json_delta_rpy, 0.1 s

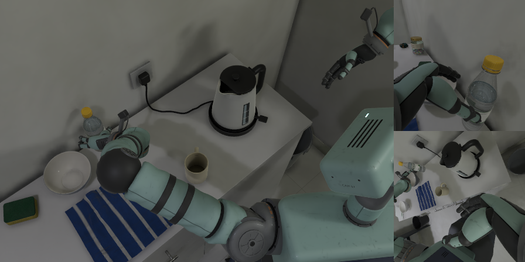R 394 -42 414, -70 70 -16, 40 20 -90, 53, tips 13 7 105, 18 72 105, 3 72 105. L 451 625 150, 72 26 -64, 34 -94 0, 77, tips 13 6 105, 18 -84 105, 3 -85 105. Camera -175 359 1163, 51 -5 -86, -9 -100 0

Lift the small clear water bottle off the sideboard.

{"right": {"position": {"x": -1.5, "y": -1.8, "z": 0.7}, "rotation": {"roll": -1.2, "pitch": 1.9, "yaw": -1.9}}, "left": {"position": {"x": 9.1, "y": 2.2, "z": -7.8}, "grip": 0.88, "thumb": {"thumb_x": 0.0, "thumb_y": 6.4, "thumb_z": -0.8}, "index": {"index_x": 0.0, "index_y": -1.7, "index_z": -1.1}}}
